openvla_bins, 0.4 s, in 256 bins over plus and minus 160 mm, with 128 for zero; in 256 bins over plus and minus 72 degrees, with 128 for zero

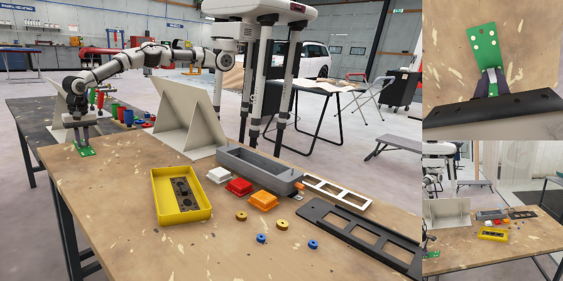R -504 10 980, -5 93 35, -80 17 -57, 17. Base. Camera 407, 6 -93 -36

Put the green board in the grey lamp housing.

128 121 125 128 128 128 21 128 128 128
